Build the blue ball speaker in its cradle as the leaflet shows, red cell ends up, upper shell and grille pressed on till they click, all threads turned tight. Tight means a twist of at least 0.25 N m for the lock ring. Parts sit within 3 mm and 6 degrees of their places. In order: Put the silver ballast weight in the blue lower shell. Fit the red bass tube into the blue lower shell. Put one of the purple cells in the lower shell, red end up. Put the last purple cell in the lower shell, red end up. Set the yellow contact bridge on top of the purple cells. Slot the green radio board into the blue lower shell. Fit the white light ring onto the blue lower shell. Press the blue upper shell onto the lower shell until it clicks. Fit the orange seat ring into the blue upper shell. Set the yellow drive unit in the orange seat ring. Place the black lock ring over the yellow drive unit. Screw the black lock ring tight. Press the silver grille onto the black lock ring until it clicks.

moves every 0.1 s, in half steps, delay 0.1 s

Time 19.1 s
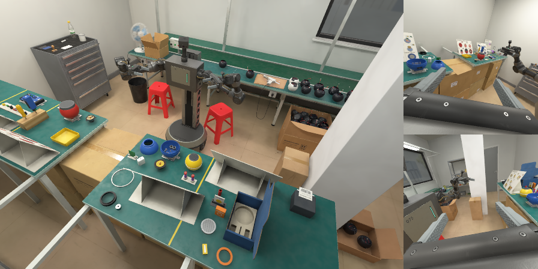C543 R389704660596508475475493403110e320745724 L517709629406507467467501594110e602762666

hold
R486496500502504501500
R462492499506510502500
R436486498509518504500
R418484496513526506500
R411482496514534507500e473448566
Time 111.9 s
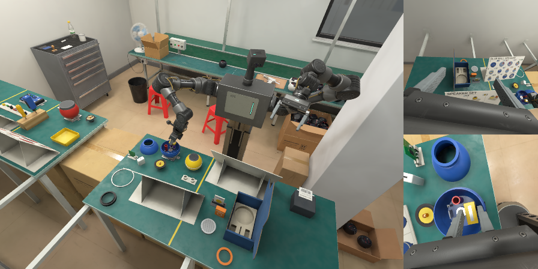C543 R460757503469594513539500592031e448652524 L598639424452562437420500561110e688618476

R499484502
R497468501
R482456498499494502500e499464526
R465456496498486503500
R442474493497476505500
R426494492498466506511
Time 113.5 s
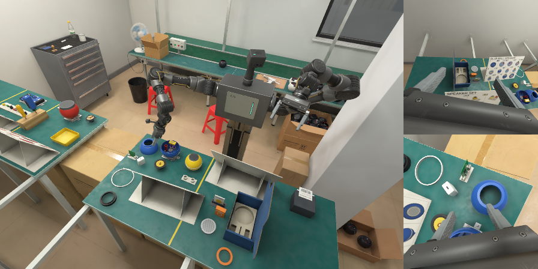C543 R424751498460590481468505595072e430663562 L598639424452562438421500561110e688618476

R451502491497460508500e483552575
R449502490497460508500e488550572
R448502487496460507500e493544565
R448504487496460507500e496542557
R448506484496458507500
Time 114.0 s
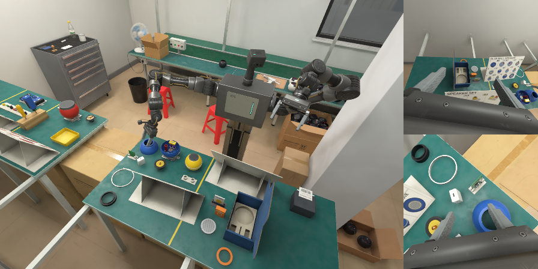C543 R411752495464586465436505577076e427675577 L598639424452562438421500561110e688618476

R450510486496460507500
R447512482496460507500
R446516483496460507500
R446518481494462508500
R450520486496466509500
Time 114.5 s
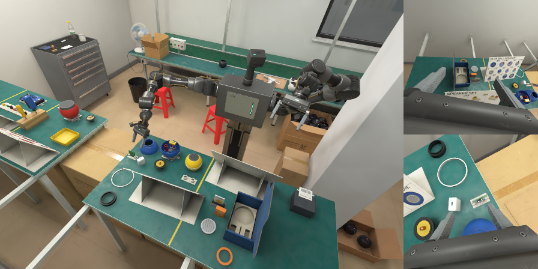C543 R399755491473584453416503554076e427680582 L598639424452562437420500561110e688618476

R462518489497474508500
R477514492498484503500
R490506493499492502500
hold
hold
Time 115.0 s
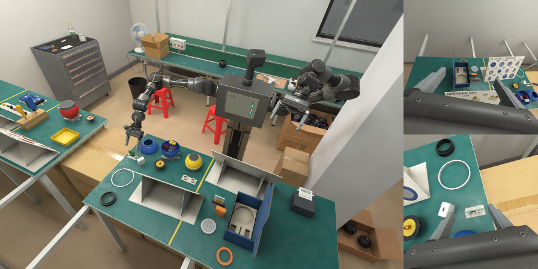C543 R392758489477582447408500540076e427681581 L598639424452562437420500561110e688618476

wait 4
R502500501
hold
hold
hold
R494512501
R490524501500502500495
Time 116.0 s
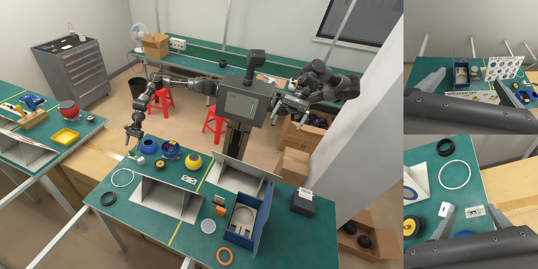C543 R392758489477582447408500540076e427681581 L598639424452562437420500561110e688618476

R489534498
R492534494500500500491
R493532493
R496532492500500500497
R496528492
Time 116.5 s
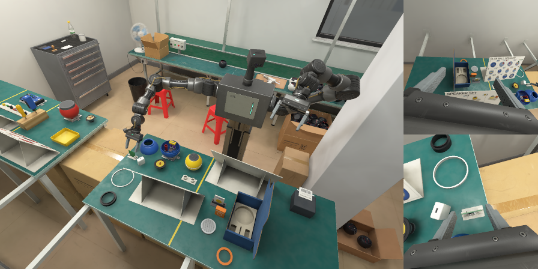C543 R389766488477582448408500540064e426684577 L598639424452562437420500561110e688618476

R497522493
R498514496
hold
hold
hold
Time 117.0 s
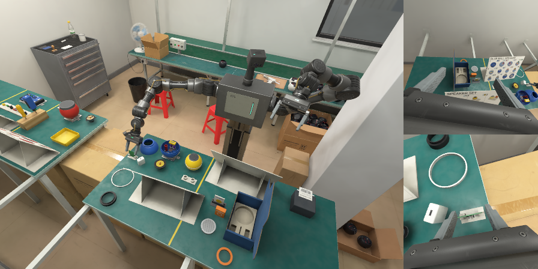C543 R389770487477582448408500540064e426685575 L598639424452562437420500561110e688618476

R502498501500500500460
R500498500500500500460
R500500500500500500460
R500500500500500500490
R500492500500500500490
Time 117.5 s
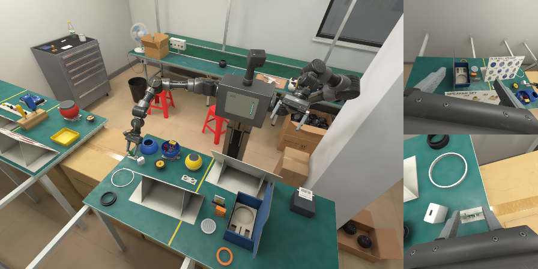C543 R389770487477582448408500540051e426685575 L598639424452562437420500561110e688618476

R500478500500500500490
R500460500
R500444500
R504436501
R510430499
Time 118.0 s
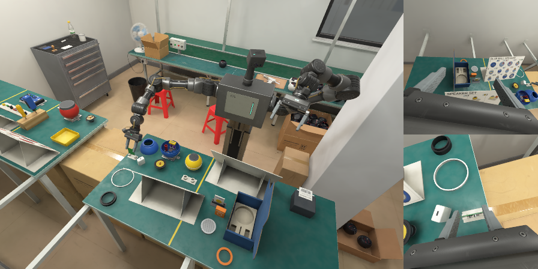C543 R389760487477582448408500540051e426682578 L598639424452562437420500561110e688618476

R536434497501502498500
R570448496502502497500
R600460497503504495500
R612466498
R616468498502502497500
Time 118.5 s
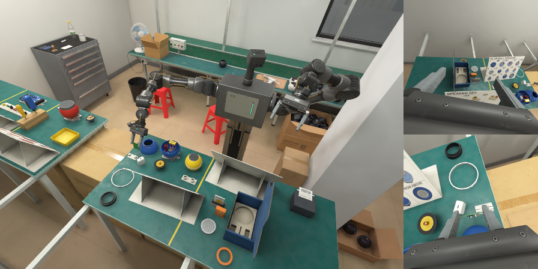C543 R406748486477583449409501542051e427678582 L598639424452562437420500561110e688618476

R616470498
R617474501502500497500
R615476500e500476478
R618482504500498500500e501474467
R618492504499498502500e501472455
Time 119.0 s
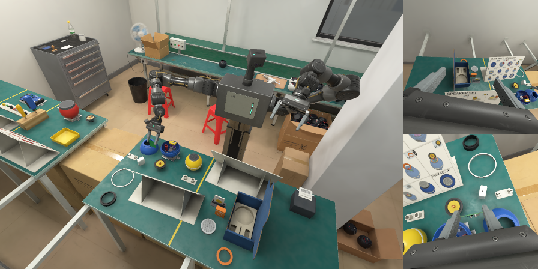C543 R437741487478583449409502542051e427674578 L598639424452562437420500561110e688618476

R610512501499496502500
R593538497499496502500
R565550496499496502500
R537546496499498502500
R514530497499498502500
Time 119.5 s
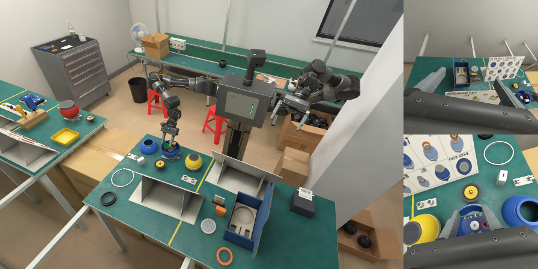C543 R453749487477582448408500540051e428673565 L598639423452562438420500561110e688618476

hold
hold
hold
hold
R501506498504500498500
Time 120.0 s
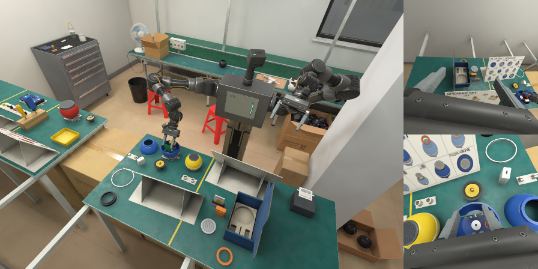C543 R454751487477582447408500540051e428674564 L598639424452562437420500561110e688618476

R500512500507500497500
R500512500508500498500
R500510500508502498500
hold
R500502500
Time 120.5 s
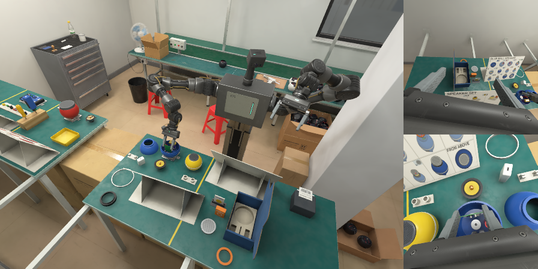C543 R454753486478585452409500540051e428674561 L598639424452562437420500561110e688618476

R500502500
R499506502
R499510502
R500510500
R501510498
